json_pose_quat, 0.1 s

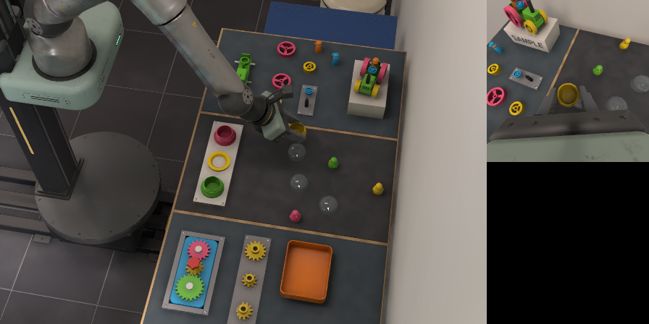R 658 -109 66, 59 28 -76, 43 -90 1, 43. Base. Camera 758 -1122 1514, -12 52 -84, 98 19 -2
{"arm": {"position": [0.658, -0.109, 0.066], "rotation": [0.074, -0.914, -0.208, -0.339], "gripper": 0.043}, "base": [0.000, 0.000, 0.000]}

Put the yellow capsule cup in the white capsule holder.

{"arm": {"position": [0.610, -0.133, 0.065], "rotation": [0.071, -0.920, -0.186, -0.338], "gripper": 0.040}}
